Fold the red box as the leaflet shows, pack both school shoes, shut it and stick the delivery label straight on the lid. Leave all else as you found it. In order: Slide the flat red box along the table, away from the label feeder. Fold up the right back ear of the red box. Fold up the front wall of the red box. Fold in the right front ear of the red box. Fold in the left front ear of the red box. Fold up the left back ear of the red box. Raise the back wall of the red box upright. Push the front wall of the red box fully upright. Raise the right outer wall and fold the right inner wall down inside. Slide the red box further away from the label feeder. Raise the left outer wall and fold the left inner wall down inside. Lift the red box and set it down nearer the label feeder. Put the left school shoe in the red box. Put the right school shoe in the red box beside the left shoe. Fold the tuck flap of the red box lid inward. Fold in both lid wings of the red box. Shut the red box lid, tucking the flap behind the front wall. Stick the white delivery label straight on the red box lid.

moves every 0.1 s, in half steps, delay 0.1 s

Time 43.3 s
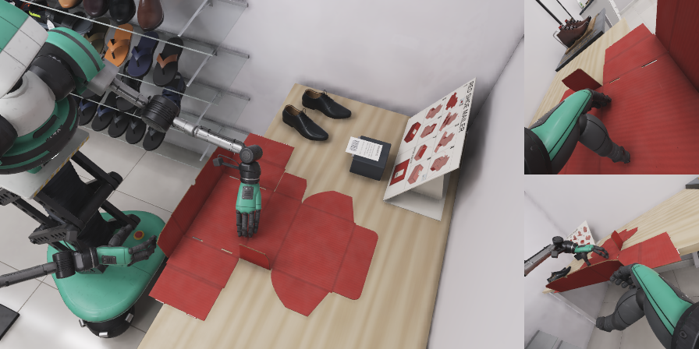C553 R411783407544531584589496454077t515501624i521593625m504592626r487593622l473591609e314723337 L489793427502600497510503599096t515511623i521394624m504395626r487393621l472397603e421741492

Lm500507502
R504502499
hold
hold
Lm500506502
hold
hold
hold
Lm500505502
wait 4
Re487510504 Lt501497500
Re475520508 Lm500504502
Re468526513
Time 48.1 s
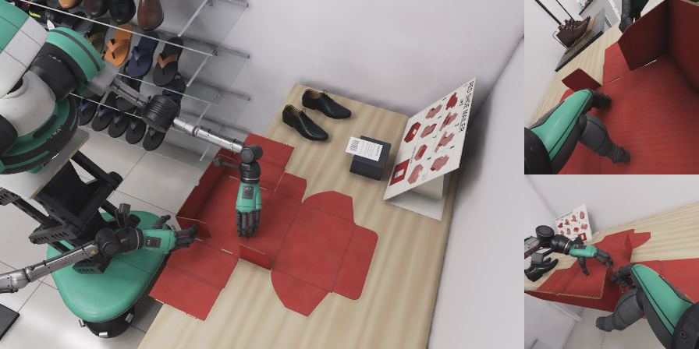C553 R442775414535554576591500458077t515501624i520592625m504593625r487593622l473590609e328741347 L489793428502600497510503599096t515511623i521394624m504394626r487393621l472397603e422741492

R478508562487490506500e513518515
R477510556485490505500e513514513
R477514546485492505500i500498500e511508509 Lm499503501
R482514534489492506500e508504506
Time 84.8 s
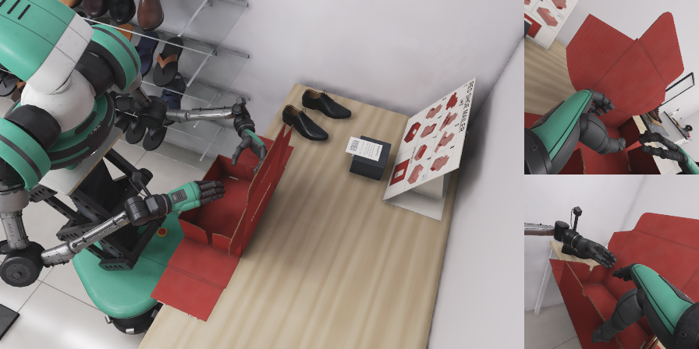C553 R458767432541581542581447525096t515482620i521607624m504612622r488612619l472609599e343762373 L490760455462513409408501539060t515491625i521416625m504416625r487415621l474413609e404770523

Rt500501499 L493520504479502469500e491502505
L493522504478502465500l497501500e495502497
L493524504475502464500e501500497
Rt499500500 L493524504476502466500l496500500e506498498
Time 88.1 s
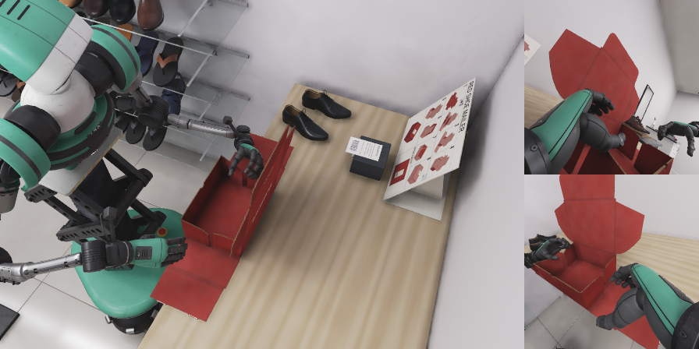C553 R435762387519573566598493480073t515503625i521591626m504592625r487593621l473594607e325754366 L485766453463503407423555533053t519484625i521417625m504417625r487415621l475412609e405770524

R444568426553528482500m500501500
R434564448546530480500
R418562481537532479500
R406558508530534477500 Lt496505499m500499500
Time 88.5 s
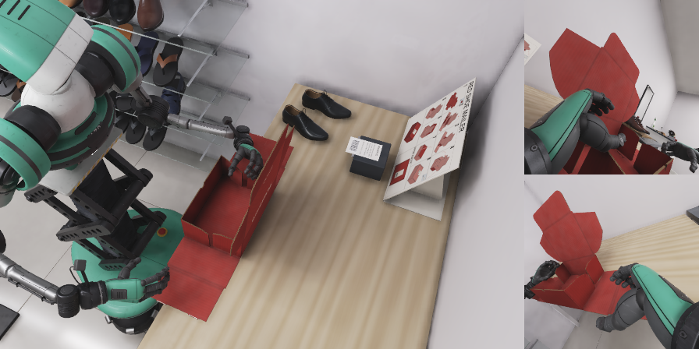C553 R423775374542542580590491458077t515501624i521592626m504593625r487593621l473594607e311760385 L485766453463503407423554533053t519485625i521417625m504417625r487415621l475412609e405770524

R404552528524534477500e443484645
R418542533516528480500e452470609 Ll498501500
R455524523509516489500e470476554
R486508509
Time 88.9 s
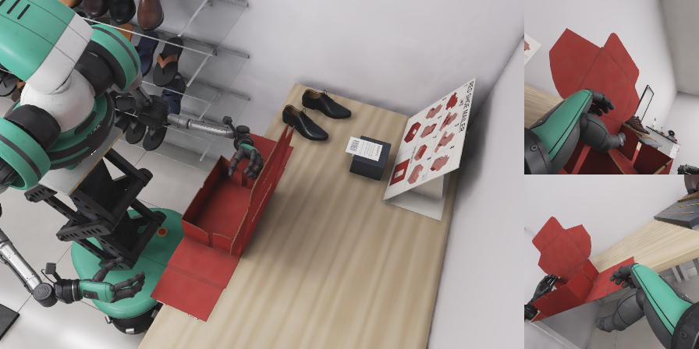C553 R406784378564524573577486437077t515501624i521592626m504593625r487593621l473594607e300757412 L485766453463503407423554533053t518484624i521417625m504416625r487415621l475412609e405770524

R503500501 Lt497506500
hold
hold
hold
R510536499513496500500e506508468 L501514502496500501500
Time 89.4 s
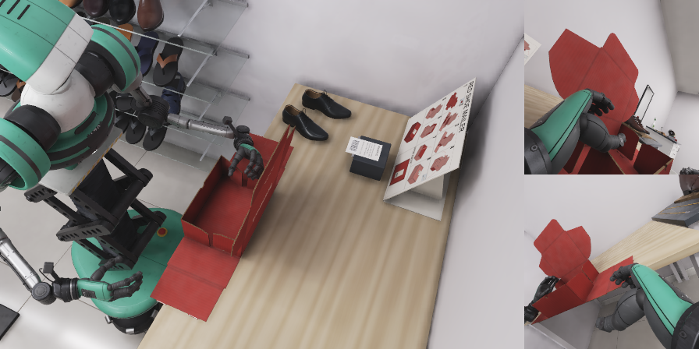C553 R405784379565523573576486437077t515501624i521592626m504593625r487593621l473594607e298756414 L485766453463503407423554533053t518484625i521417625m504416625r487415621l475411608e405770524

R520572497524494503500e526522451 L501516502496500499500
R531594492528492503500e549536452 L500520500497500497500
R540584489526496502500e566540463 L498520501497498497500
R559554480519502500500 L498520501
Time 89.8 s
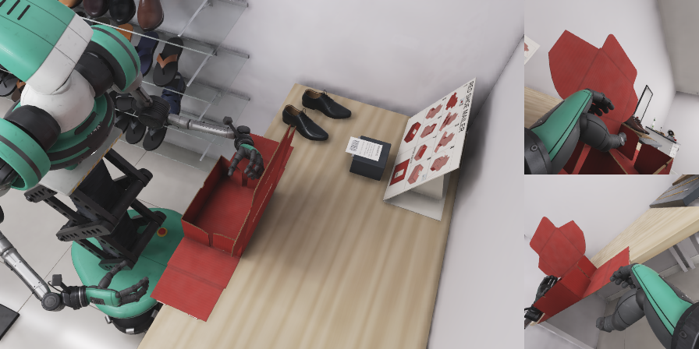C553 R409795378562513578579495438077t515501624i521592626m504593625r487593621l473594607e303760407 L485766453462503407424556533053t521484625i521417625m504416625r487415621l474411608e406770524

R568516477512506498500
R551474483506506498500
R524444496501506497500
R508428510494506496500 L497518499494500502500l498502501
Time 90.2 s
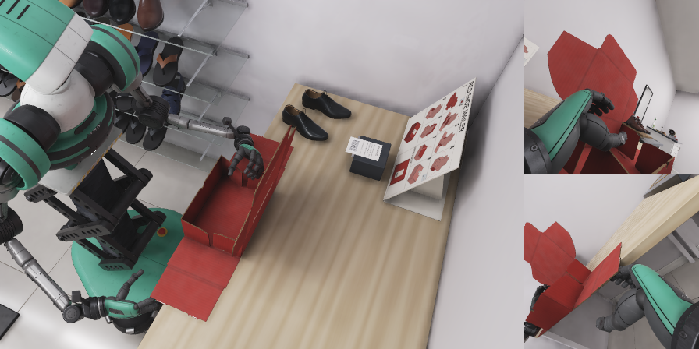C553 R420800374563503577577500437077t515501624i521592626m504593625r487593621l473594607e314766403 L485767453463504407425557533052t522483625i521417625m504416625r487415621l474411608e406770523

R508424518490506489500e474490523 L497518497
R514432523479508475500e487496525
R519442525467508465500e501502523 L499520496
R525456523460508461500e515508514
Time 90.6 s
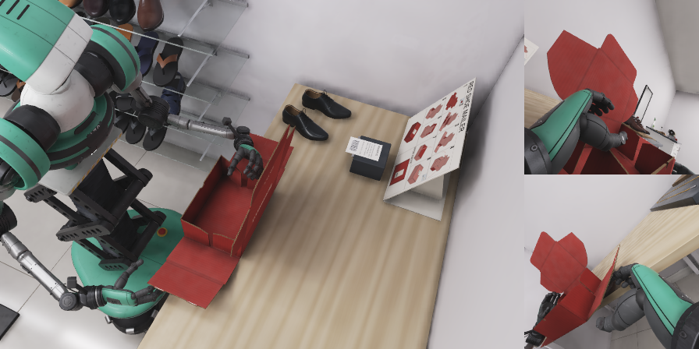C553 R422786377567504574574489434077t515501624i521593625m504593625r487593621l473594607e309764407 L485767452463504407425557533052t523483625i521417625m504416625r487415621l474412609e406770523

R529468518457506459500e527514504 L499520496
R534478514455504460500e541520503
R535480511453502461500e552524506 L499518498
R537476515451500461500e550520492
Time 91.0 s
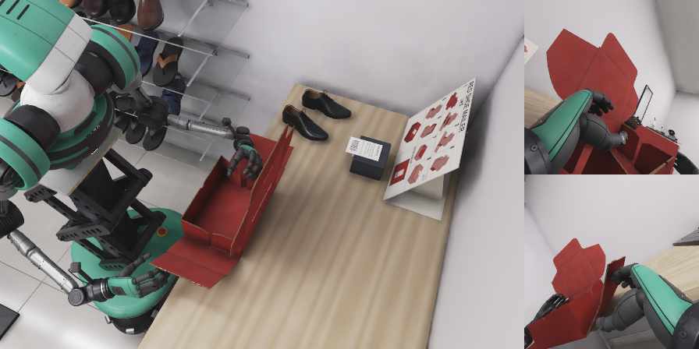C553 R427779380572506569563451439077t515501624i521592626m504593625r487593621l473594607e314766409 L484767452463504407425557533052t523483625i521417625m504416625r487415621l474412609e405770523

R537474515451498461500e544514475
R538472519452494463500i501501499e546512468
R540470520453492465500e551512468
R543470528453492467500e542506461
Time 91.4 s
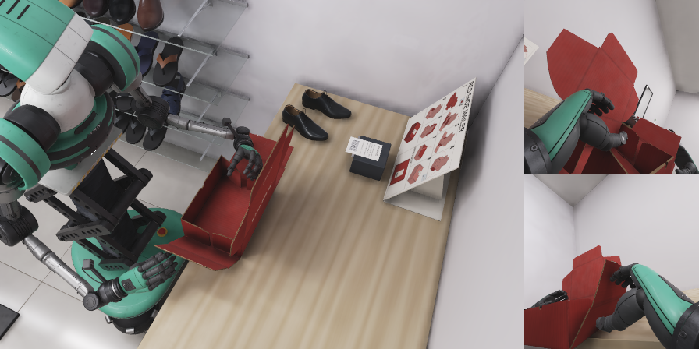C553 R434773383573510567546419462076t515501624i521591625m504593625r487593621l473594607e324770405 L484767452463504407425557533052t523483625i521417625m504416625r487415621l474412609e405770523

R546470535454492471500e537502458
R549470547458492474500e540502468
R554472554458490476500
R552474554464492480500i500501501
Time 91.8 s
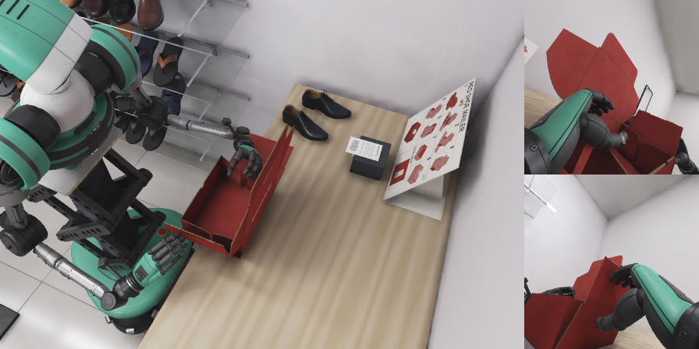C553 R443767390573516567528404493077t515501624i522592625m504593625r487593621l473594607e332771398 L484767452463504407424557532052t523483625i521417625m504416625r487415621l474412609e405770523

R543480547470494485500
R527488529482496491500
R512496511492498496500
hold
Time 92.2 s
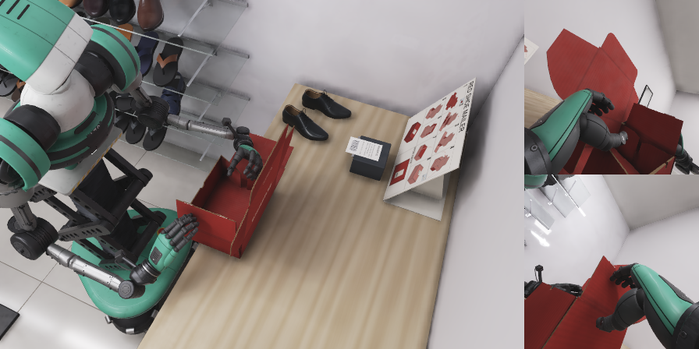C553 R451763400572522566516402515077t515501624i521593626m504593625r487593621l473594607e340771396 L484767452463504407424557532052t523483625i521417625m504416625r487415621l474412609e405770523

hold
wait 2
Ri499500500
R504502499
hold
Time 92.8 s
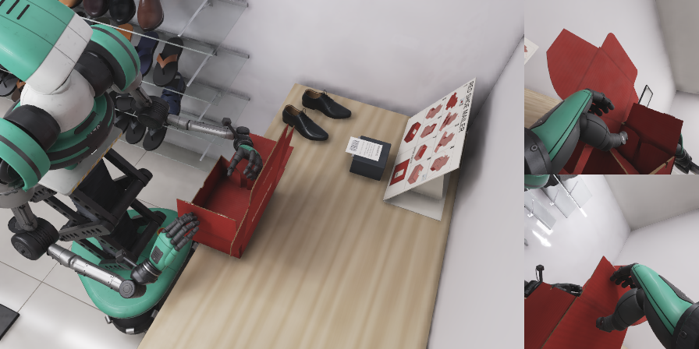C553 R451763400572522566516402515077t515501624i521593626m504593625r487593621l473594607e340771396 L484767452463504407424557532052t523483625i521417625m504416625r487415621l474412609e405770523

hold
hold
R510500518480500504500i501499499 L499516498497500505500
R520498534460498507500 L499516498499500509500
R525498544446496509500 L502514499499500511500
